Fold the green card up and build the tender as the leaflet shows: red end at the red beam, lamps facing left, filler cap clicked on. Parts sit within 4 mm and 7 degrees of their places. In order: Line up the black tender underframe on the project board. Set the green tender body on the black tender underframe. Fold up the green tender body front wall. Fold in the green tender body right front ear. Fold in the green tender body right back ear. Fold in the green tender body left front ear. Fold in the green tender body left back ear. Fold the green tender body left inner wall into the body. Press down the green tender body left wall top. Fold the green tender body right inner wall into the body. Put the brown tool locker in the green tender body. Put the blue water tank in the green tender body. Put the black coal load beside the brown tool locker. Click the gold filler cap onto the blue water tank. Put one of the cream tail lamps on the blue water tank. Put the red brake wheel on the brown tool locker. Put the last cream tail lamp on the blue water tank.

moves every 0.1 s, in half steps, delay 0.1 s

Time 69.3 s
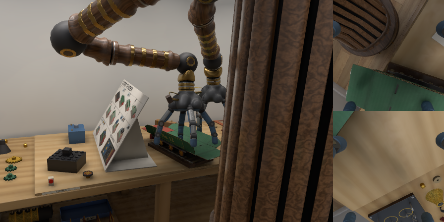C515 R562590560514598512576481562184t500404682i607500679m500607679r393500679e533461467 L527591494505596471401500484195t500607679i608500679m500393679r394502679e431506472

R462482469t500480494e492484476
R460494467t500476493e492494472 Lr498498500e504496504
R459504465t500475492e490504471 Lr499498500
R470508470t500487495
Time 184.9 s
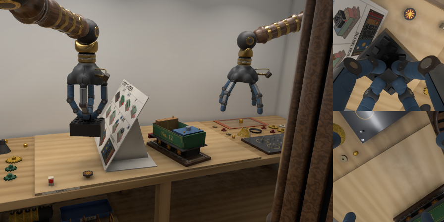C515 R589571563500600500422500438195t500393679i607500679m500607679r393500679e685460562 L443562495500600500510500400021t500520678i520501679m500480679r480501679e428474393

L562414532500486500500
L562412532500486500500
L564412531500486498500
L564416531500486498500e496464556
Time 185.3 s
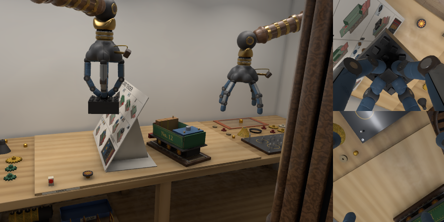C515 R589571563500600500422500438195t500393679i607500679m500607679r393500679e685460562 L454546502499600500520500402020t500520678i520501679m500480679r480501679e426466402

L567424533500488500500e496460560
L571432535500488500500e501466568
L577446539500486498500e503476576
L581458540500486498500e508478582
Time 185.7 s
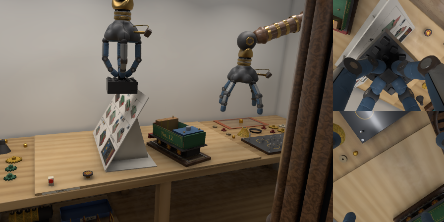C515 R589570563500600500422500438195t500393679i607500679m500607679r393500679e685459562 L469529509499600500530500404020t500520678i520501679m500480679r480501679e426457416

L587478544500486498500e513494591
L594486547500486500500e517498599
L596498547500486500500e523504603
L593506545500486500500e527502598
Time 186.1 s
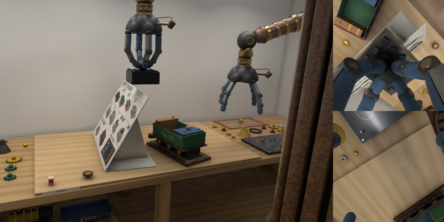C515 R589571563500600500422500438195t500393679i607500679m500607679r393500679e685460562 L491525521499600499541500409020t500520678i520501679m500480679r480501679e430456437

L585518540500486498500e528512588
L575532537502488498500e529524576
L562552530502488500500e524536560
L550570523502486500500e526548552
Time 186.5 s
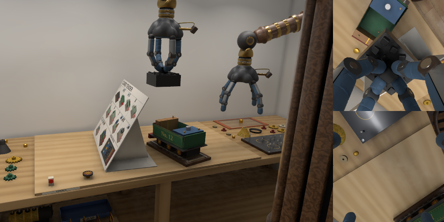C515 R589571563500600500422500438195t500393679i607500679m500607679r393500679e685460562 L506531529500600499549499413020t500520678i520501679m500480679r480501679e437460454

L539584517502486500500e523554540
L533596514502486498500e520562529
L527596512502488498500e520562523
L523592508502490500500e520554521
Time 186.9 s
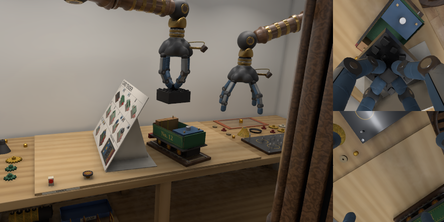C515 R589571563500600500422500438195t500393679i607500679m500607679r393500679e685460562 L516553533500600499559499420020t500520678i520501679m500480679r480501679e441472461

L514574503502492500500
L506552500
L500526496
hold
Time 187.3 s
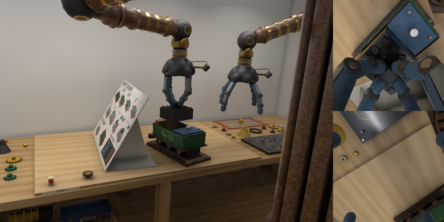C515 R589571563500600500422500438195t500393679i607500679m500607679r393500679e685460562 L518566534500600499562499422020t500520678i520501679m500480679r480501679e443479463

L500498498
hold
L500500498
L500512498502500502500
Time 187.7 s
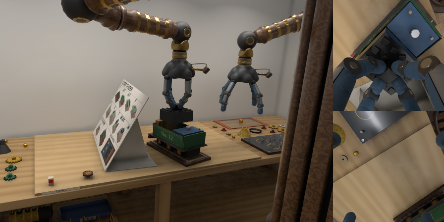C515 R589571563500600500422500438195t500393679i607500679m500607679r393500679e685460562 L518566534500600500562500422020t500520678i520501679m500480679r480501679e443479462

L500528496
L500540496
L498546498e508522503
L500548498
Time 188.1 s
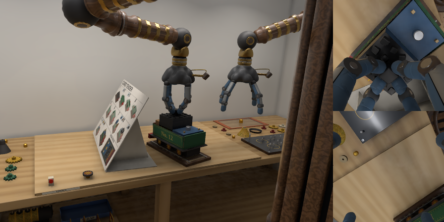C515 R589571563500600500422500438195t500393679i607500679m500607679r393500679e685460562 L517576534499600500562501422020t500520678i520501679m500480679r480501679e444484462

L502544498
L502538496
L502526498
L500520498
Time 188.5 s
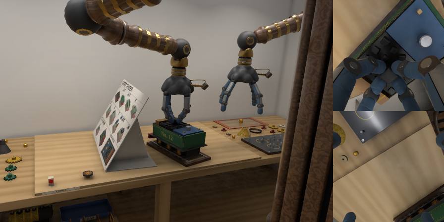C515 R589571563500600500422500438195t500393679i607500679m500607679r393500679e685460562 L517583534499600500562501422020t500520678i520501679m500480679r480501679e446489462

L500514498
L500506498
hold
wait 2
Lt500492496i486499493m500513493r514498493
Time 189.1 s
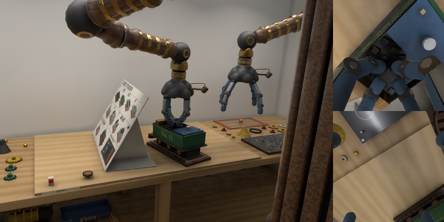C515 R589571563500600500422500438195t500393679i607500679m500607679r393500679e685460562 L517585534499600501562501422024t500522678i521501679m500479679r478500679e446490462

Lt500497499i495500498m500505498r505499498
Lt500501500i501500500m500499500r499500500
Lt500501500i501500500m500499500r499500500
Lt500502499i502500499m500498499r498500499
Lt500502499i502500499m500498499r498500499
Lt500505500i506500500m500494500r494500500
hold
Lt500503501
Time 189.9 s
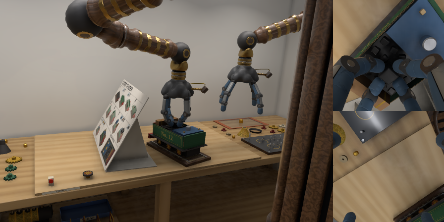C515 R589571563500600500422500438195t500393679i607500679m500607679r393500679e685460562 L517585534499600500562501422031t500526678i525501679m500475679r475500679e446490462

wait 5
L500500496
hold
hold
hold
L500478498
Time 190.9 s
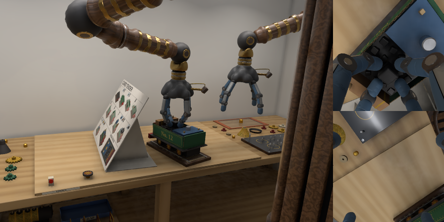C515 R589571563500600500422500438195t500393679i607500679m500607679r393500679e685460562 L517585534499600500562501422036t500527679i528501679m500472679r472500679e446490462

L496458496t500503501i503499500m500497500r498500500e494474504
L486456497500494500500t500504501m500496500r497500500
L474466502500484500500t500503500i503500500m500497500
L463480517500474500500i502500500
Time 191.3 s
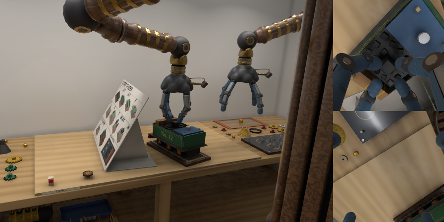C515 R589571563500600500422500438195t500393679i607500679m500607679r393500679e685460562 L514577534499600501567501425042t500531679i530500679m500469679r470500679e444485460

L456492531500468500500
L459498541500466500500e507504510
L461500547500466500500e509502515
L466500551500466500500e514506521
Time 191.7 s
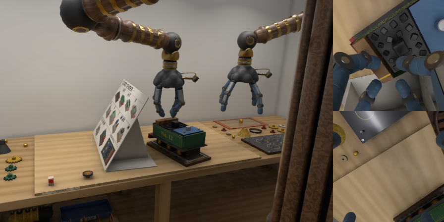C515 R589571563500600500422500438195t500393679i607500679m500607679r393500679e685460562 L505576543500600500583500444042t500531679i531500679m500469679r469500679e444486461

L466500553500466500500e518510525
L468504550500468500500e520508529
L470508550502470500500e520510527
L471518550502472502500e524514530
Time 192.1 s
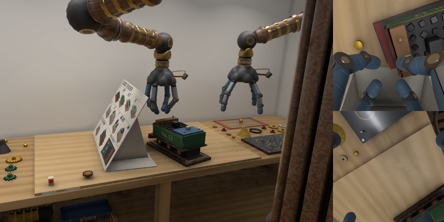C515 R589571563500600500422500438195t500393679i607500679m500607679r393500679e685460562 L499577554500600499593499464042t500531679i531500679m500469679r469500679e448488466

L475528550502476502500e528518532
L481544549502484502500e535524536
L487560547502490500500e541532539
L495572542502494500500e547538539
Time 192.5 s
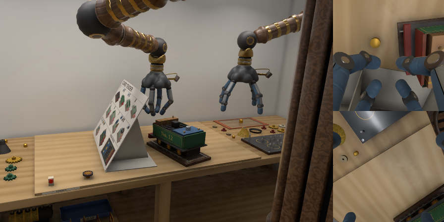C515 R589571563500600500422500438195t500393679i607500679m500607679r393500679e685460562 L494585565500600499598500479042t500531679i531500679m500469679r469500679e455492473

L497572536e547536535
L499562520
L500546504
L502524498
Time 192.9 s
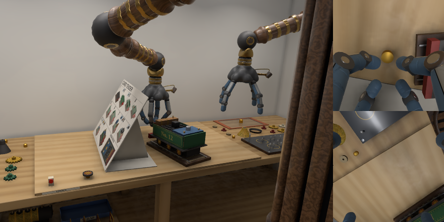C515 R589571563500600500422500438195t500393679i607500679m500607679r393500679e685460562 L493601572500600499598499481042t500531679i531500679m500469679r469500679e462499477

L500506496
hold
hold
L502514498
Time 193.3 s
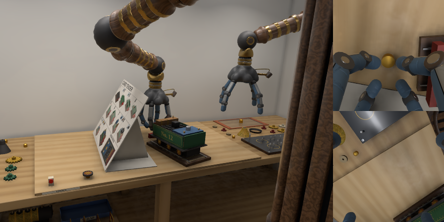C515 R589571563500600500422500438195t500393679i607500679m500607679r393500679e685460562 L493602572500600500598500481042t500531679i531500679m500469679r469500679e462500477

L502530498
L502538498
L498536500
L500532498e519512511
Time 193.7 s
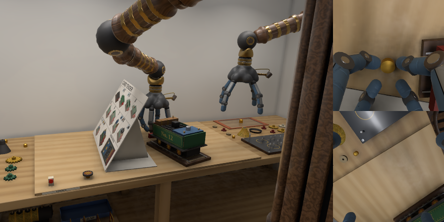C515 R589571563500600500422500438195t500393679i607500679m500607679r393500679e685460562 L493610572500600499598500481042t500531679i531500679m500469679r469500679e465504478

L502524496
L500510498502500502500
L500502498
hold
